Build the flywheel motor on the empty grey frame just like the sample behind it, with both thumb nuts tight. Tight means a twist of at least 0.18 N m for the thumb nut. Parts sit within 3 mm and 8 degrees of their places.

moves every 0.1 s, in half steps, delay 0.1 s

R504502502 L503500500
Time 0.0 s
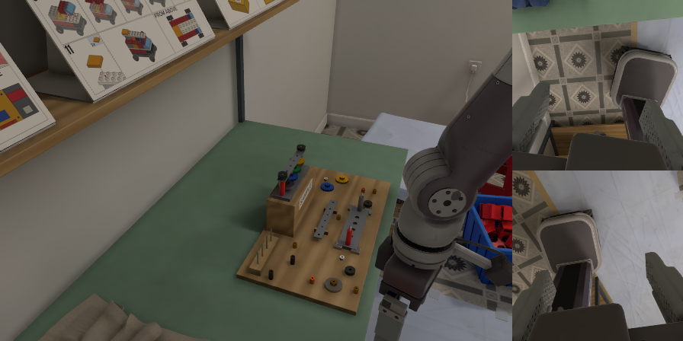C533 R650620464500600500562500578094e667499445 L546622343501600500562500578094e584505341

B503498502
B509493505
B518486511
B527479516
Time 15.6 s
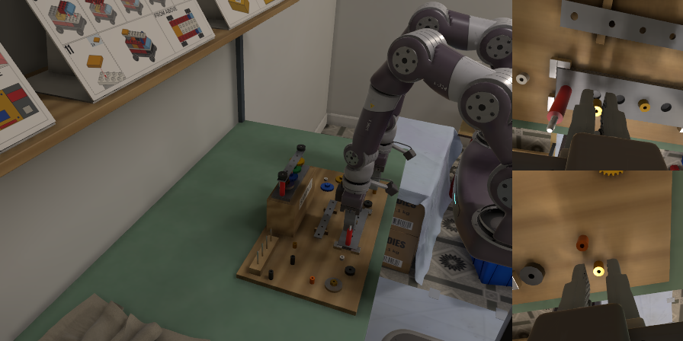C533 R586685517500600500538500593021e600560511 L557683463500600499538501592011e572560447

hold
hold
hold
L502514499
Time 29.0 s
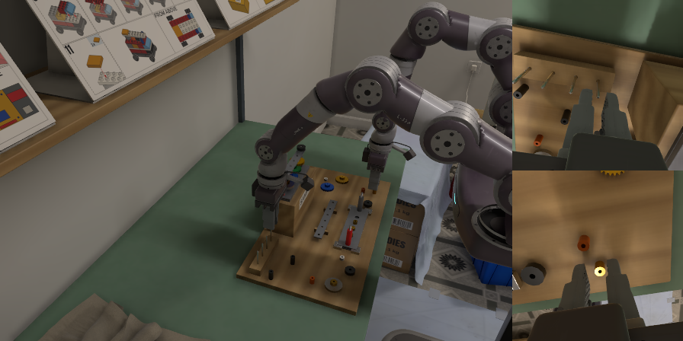C533 R586685516500600500538500593021e599560511 L503673455500600499538501593013e549569433

L500532503
L501538502502500499500
L502528499
L502514499
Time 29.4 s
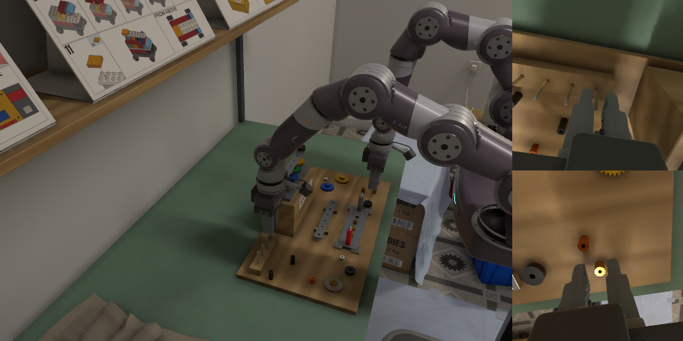C533 R586685516500600500538500593021e599560511 L503678455501600500538500592013e548574434

hold
hold
L502500499500500500487
hold
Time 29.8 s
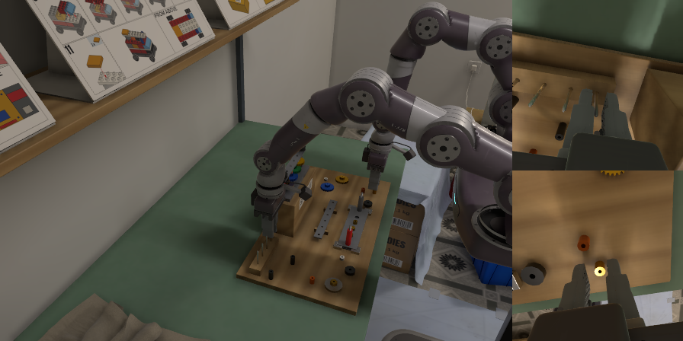C533 R586685516500600500538500593021e599560511 L503680455501600500538500592013e547575434

hold
hold
L502498499
L502478499
L503452500
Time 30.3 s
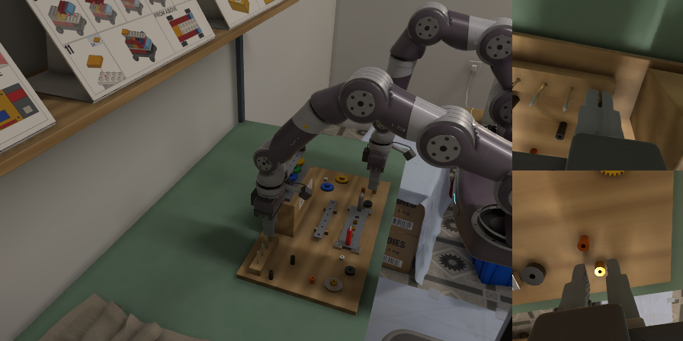C533 R586685516500600500538500593021e599560511 L503679455501600500538500592002e547575434

L513426499
L528412499
L555418499
L584440501
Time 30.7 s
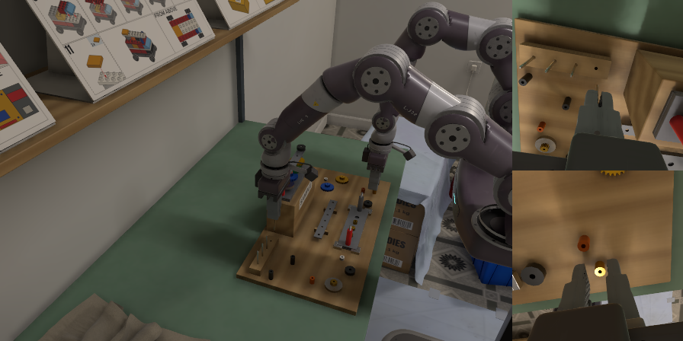C533 R586685516500600500538500593021e599560511 L506663455500600500538500592002e552563432

L600470505
L608496512499500498500
L609516519
L608530523
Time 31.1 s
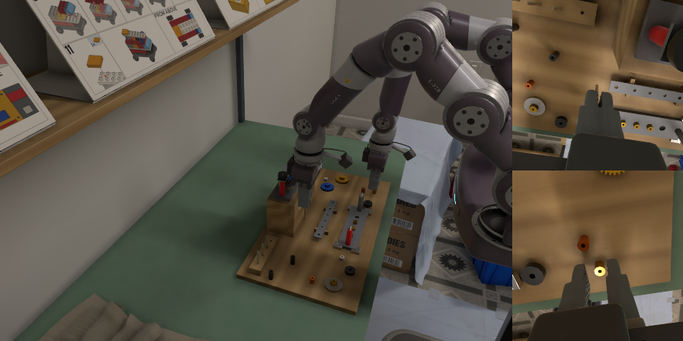C533 R586685516500600500538500593021e599560511 L527658457499600500538501592002e564549433

L603538530
L598544534
L591546537
L582546540
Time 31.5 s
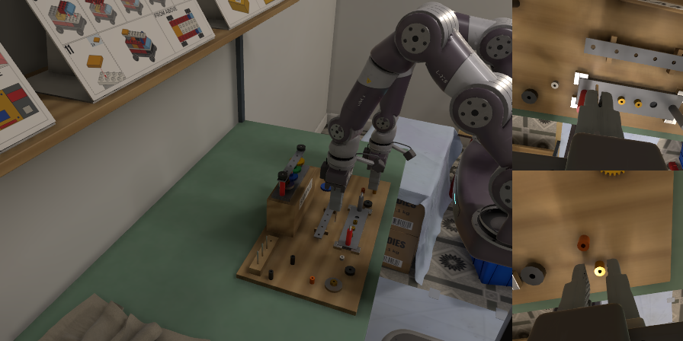C533 R586685516500600500538500593021e599560511 L548666463500600499538501592002e571548440

L564540534
L545530524
L523516512
hold
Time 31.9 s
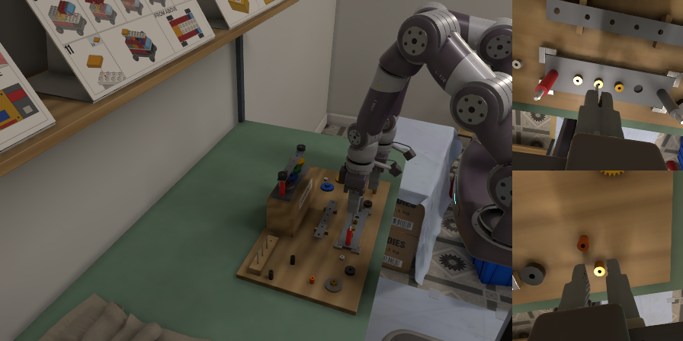C533 R586685516500600500538500593021e599560511 L559673470500600499538501592002e576552449

hold
hold
L502508499
L503512497501500502500
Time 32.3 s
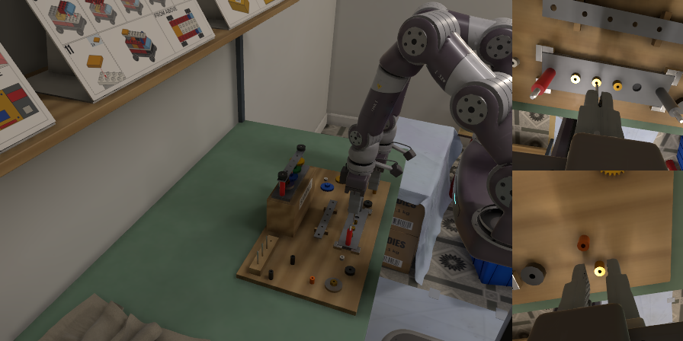C533 R586685516500600500538500593021e599560511 L560673470500600500538500592002e576552449

L503512497
L502512499
L502514499
L502512499
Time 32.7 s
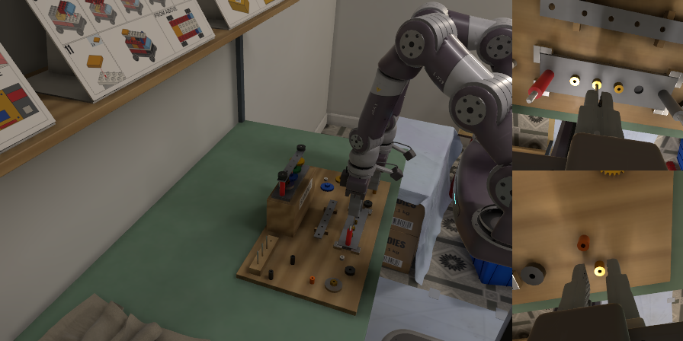C533 R586685516500600500538500593021e599560511 L560676469500600500538500592002e576553450

L500508500
hold
L502502499
hold
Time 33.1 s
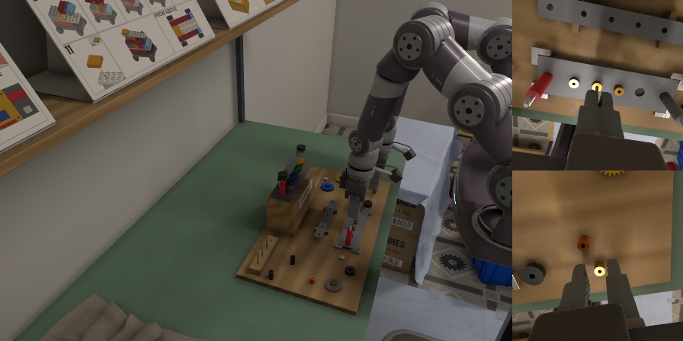C533 R586685516500600500538500593021e599560511 L560677469500600500538500592002e575555451

hold
R503510500
R503518500
R500520500 L502508499
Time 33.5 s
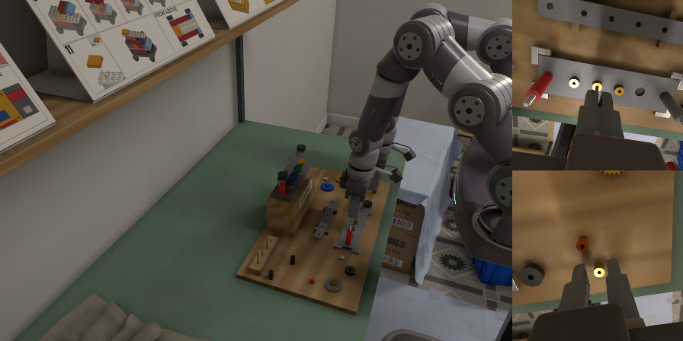C533 R586686517500600500538500593021e599561511 L560677469500600500538500592002e575555451

R500518500 L502516499
R502514499 L502516499
R500508500 L500510500
hold
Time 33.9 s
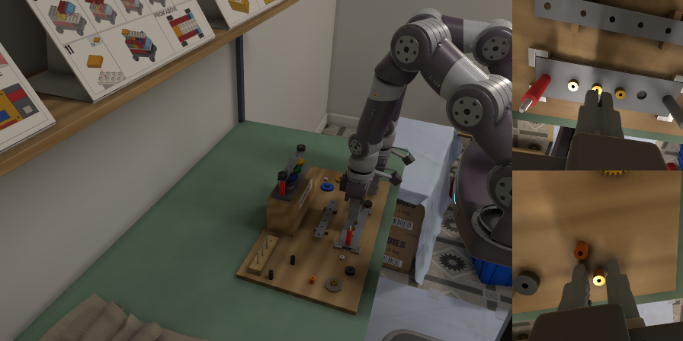C533 R586690517500600500538500592021e598564512 L560679469500600500538500592002e575556452

R502502499
R502502499500500500479 L500504500500500500511
hold
hold
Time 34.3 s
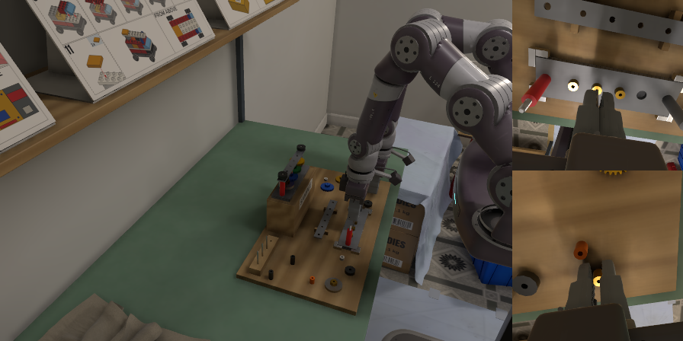C533 R586690517500600500538500593011e597564512 L560679470500600500538500592013e574557452

L502502499
R502498499 L502498499
R499482496 L502480499
R495462488 L498458494
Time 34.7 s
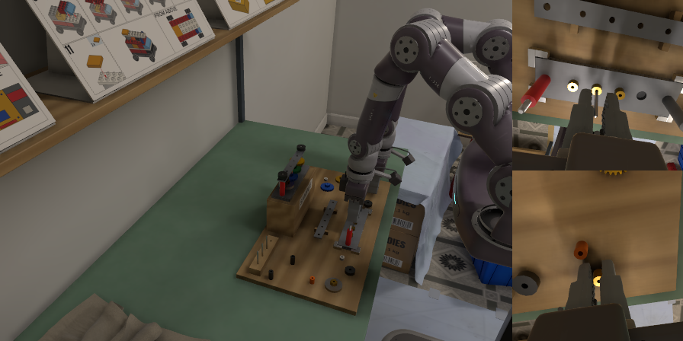C533 R586690517500600500538500593011e597564512 L560679470500600500538500592013e574557452

R483444472 L479448473
R472436453 L457452450
R463434437 L436468436
R459440429 L422484432
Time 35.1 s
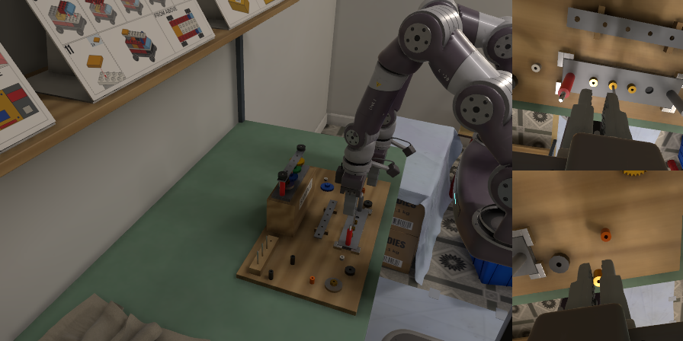C533 R582677510500600500538500592011e601555505 L554668463500600500538500592013e575549444

R455450425 L414496437
R451462423 L410504446
R452490420 L405508455
R454522423 L400512465
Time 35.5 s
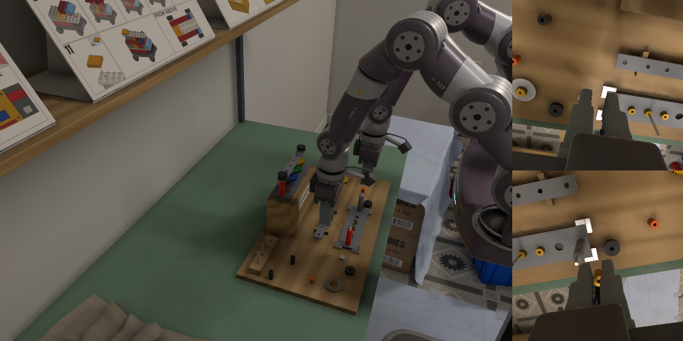C533 R572667495500600501538499592011e603548493 L536667451501600500538499592013e565549434

R466554442 L397516476
R481572466 L396518487498500501500
R492568485 L400518497
R498550494 L408516504
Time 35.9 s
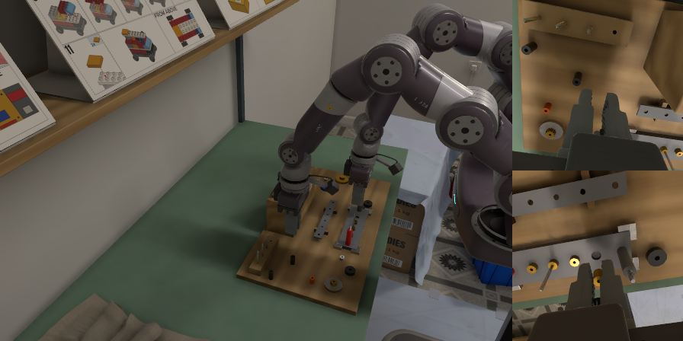C533 R566678484501600500538499593011e595556486 L514670447501600500538500592013e555558429

R502526499 L429514507
L451512508
R503502500 L476506505
hold
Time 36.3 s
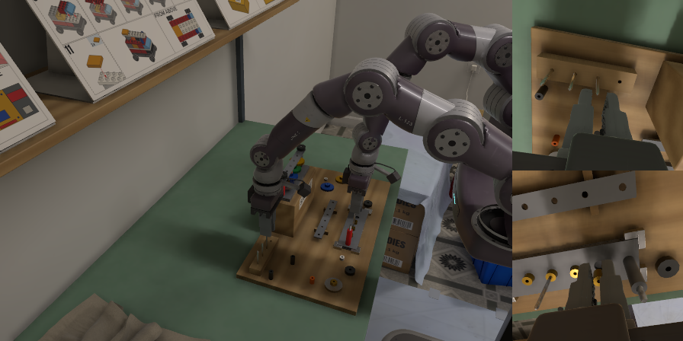C533 R565683484500600500538500592011e592561485 L500673448501600500538500592013e548569429

hold
hold
hold
L501502502
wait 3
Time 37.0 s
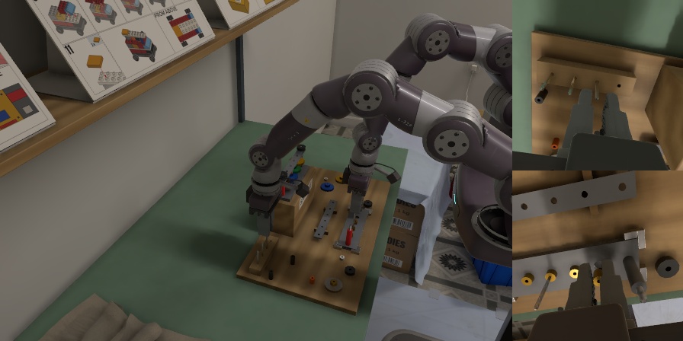C533 R565683484500600500538500592011e591561485 L500673448500600500538500592013e547569429

R503514500
R504526499
R503524500501500502500
R503514500
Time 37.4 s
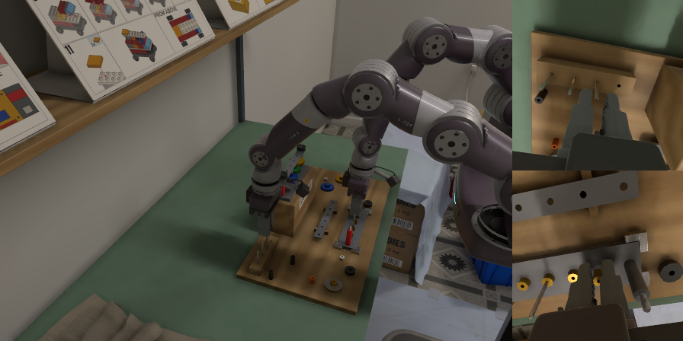C533 R566686484500600500538500592011e590563485 L500673448500600500538500592013e547569429

R503510500 L503500500
R502508499
R502506499
hold
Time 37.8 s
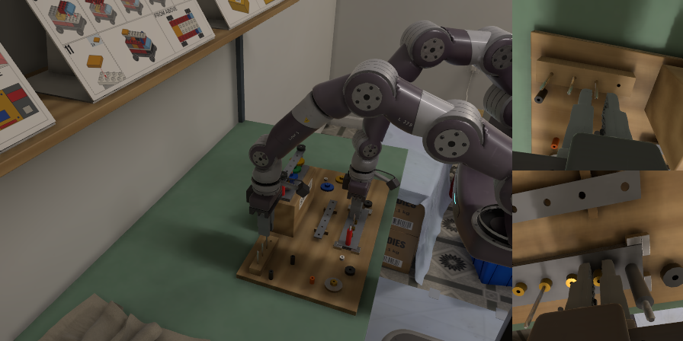C533 R566688484500600500538500592011e589565485 L500673448500600500538500592013e547569429

hold
hold
L503510500
L502520499
L500532500
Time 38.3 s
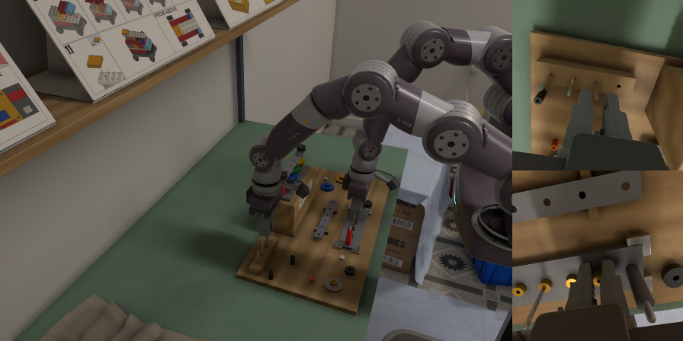C533 R566688484500600500538500593011e589565485 L500674448500600500538500592013e547570429

R500504500 L500536500
R500506500 L503528500
R502506499 L501512502
L503504500
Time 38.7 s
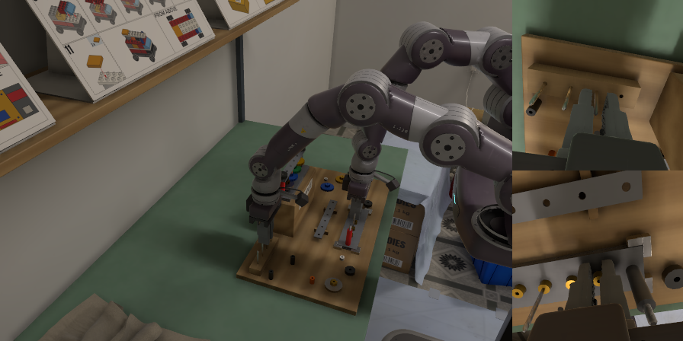C533 R566689484500600500538500593011e589566485 L500680448500600500538500592013e546574430

L502502499
hold
R501502502500500500510 L502500499500500500487
R501502502500500500506
hold
